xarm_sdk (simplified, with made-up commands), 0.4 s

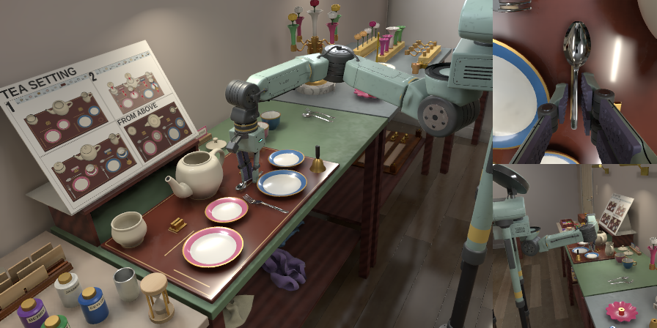R 688 228 29, 0 0 -100, 100 -5 0, 16. Base. Camera 120 1090 643, 49 -72 -49, -85 -51 -9
arm.set_servo_cartesian([688.2, 227.9, 28.8, -179.9, 0.2, 87.4])
arm.set_gripper_position(110)
base.move(0.0, 0.0, 0.0)

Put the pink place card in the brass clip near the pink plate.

arm.set_servo_cartesian([685.3, 222.6, 60.5, -179.9, 0.2, 87.8])
arm.set_gripper_position(113)
base.move(-0.1, -0.2, 0.0)
